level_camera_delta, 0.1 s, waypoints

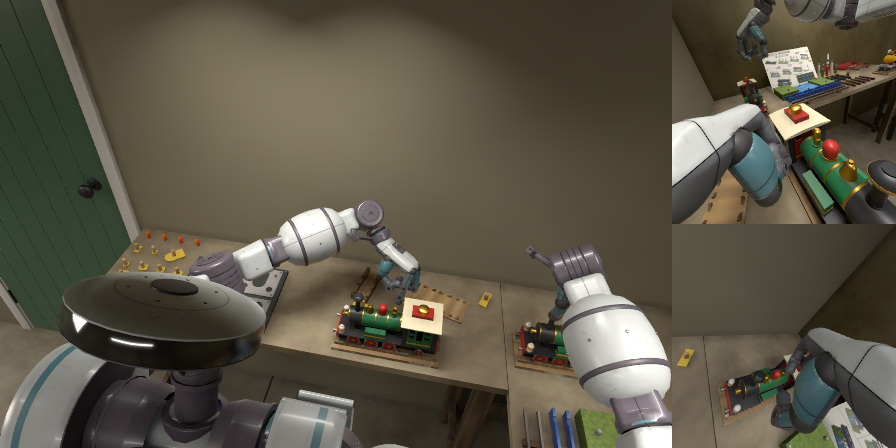R 561 862 713, 0 100 0, 85 0 52, 18, tips 24 32 133, 25 85 135, 9 55 93. L 184 1000 866, -3 90 -43, -92 14 37, 0, tips 29 -54 100, 26 -60 154, 8 -54 93. Base. Camera 1115, 0 64 77, 100 -1 0

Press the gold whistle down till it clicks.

R499499500500501501501t500500500i500500500m500500500 L499546500501499500500t500499499i500499500m500500500 B500500500
